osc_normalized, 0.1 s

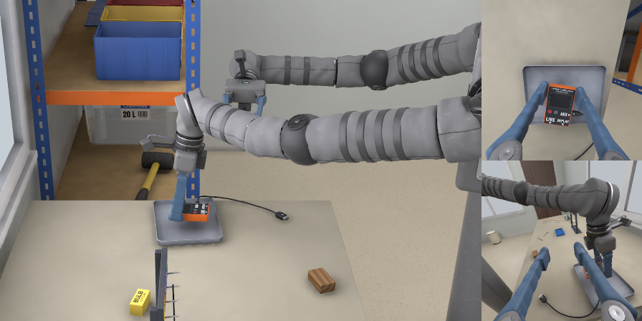R 604 -95 230, -23 96 -18, 97 24 0, 50. L 711 39 52, 14 5 -99, 29 -96 0, 54. Camera 99 1552 984, 26 -86 -44, -95 -30 3

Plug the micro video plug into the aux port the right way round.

[0.000, 0.000, 0.000, 0.000, 0.000, 0.000, 0.19, 0.000, 0.000, -0.031, 0.000, 0.000, 0.000, 0.33]
